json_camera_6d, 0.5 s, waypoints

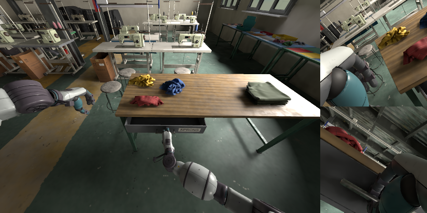R 43 215 866, 1 -9 100, 1 -100 -9, 0, tips 22 49 151, 31 65 154, 7 65 153. L -391 2 586, 0 57 82, 1 82 -57, 40, tips 21 -28 153, 29 -88 154, 5 -89 154. Base. Head 0 45. Camera 1471, 0 -71 -71
{"right": {"position": [0.043, 0.215, 0.866], "rotation": [-1.000, -0.015, 0.007, 0.014, -0.996, -0.088], "gripper": 0.000, "thumb": [0.022, 0.049, 0.151], "index": [0.031, 0.065, 0.154], "middle": [0.007, 0.065, 0.153]}, "left": {"position": [-0.391, 0.002, 0.586], "rotation": [1.000, -0.003, 0.005, 0.005, 0.819, -0.574], "gripper": 0.040, "thumb": [0.021, -0.028, 0.153], "index": [0.029, -0.088, 0.154], "middle": [0.005, -0.089, 0.154]}, "base": [0.000, 0.000, 0.000], "head": [0.000, 0.786]}

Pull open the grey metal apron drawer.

{"right": {"position": [0.042, 0.316, 0.762], "rotation": [-1.000, -0.012, 0.009, 0.011, -0.996, -0.089], "gripper": 0.000, "thumb": [0.027, 0.080, 0.137], "index": [0.028, 0.043, 0.143], "middle": [0.007, 0.057, 0.149]}, "left": {"position": [-0.391, 0.002, 0.584], "rotation": [1.000, -0.003, 0.006, 0.006, 0.819, -0.574], "gripper": 0.040, "thumb": [0.021, -0.027, 0.153], "index": [0.029, -0.089, 0.154], "middle": [0.006, -0.089, 0.154]}, "base": [0.000, 0.000, 0.000], "head": [0.000, 0.786]}
